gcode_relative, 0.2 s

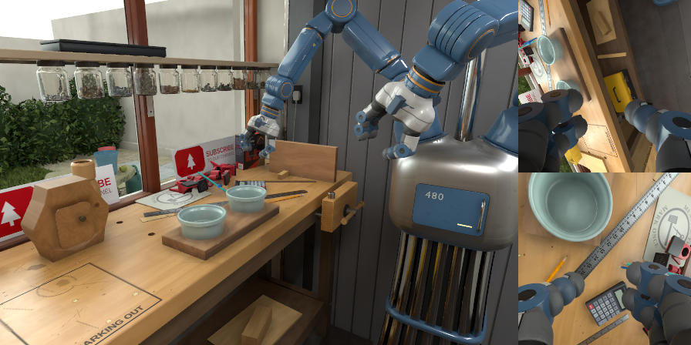R 292 -588 199, 25 -27 -93, 15 -94 31, 36, tips 0 -30 116, 15 29 117, -15 28 117. L 566 -114 320, -18 -52 -84, 27 79 -54, 36, tips 0 30 116, 15 -29 117, -15 -28 117. Camera 1233 47 441, -80 -53 -28, -55 83 0

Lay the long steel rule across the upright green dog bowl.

T1 G91 G1 X-26.0 Y-11.2 Z2.3 A1.9 B0.6 C-3.2 S36.2
T2 G91 G1 X-0.2 Y0.1 Z0.3 A0.0 B0.0 C0.0 S36.6
